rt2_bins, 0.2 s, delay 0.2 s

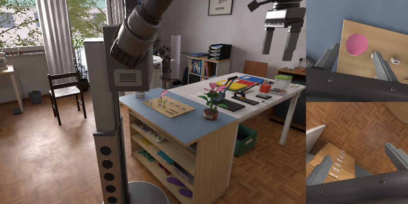R 531 -344 590, 0 0 -100, 0 100 0, 110. L 206 798 121, 0 0 -100, 63 -78 0, 70. Base. Camera 196 -957 681, -6 92 -38, 100 5 -2

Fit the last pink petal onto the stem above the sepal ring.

0 128 128 128 128 128 128 0 126 127 113 128 126 126 93 128 128 128
